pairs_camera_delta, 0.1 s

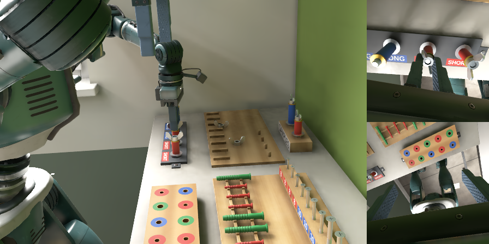R -42 -132 646, 7 93 36, -18 36 -91, 110. L -24 7 1140, 7 93 36, -14 36 -92, 17. Base. Camera 1333, -7 -93 -36

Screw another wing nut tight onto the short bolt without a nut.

L: position x=+0 y=+0 z=+0 rotation rx=+0.9 ry=+11.6 rz=+4.4 grip=-17
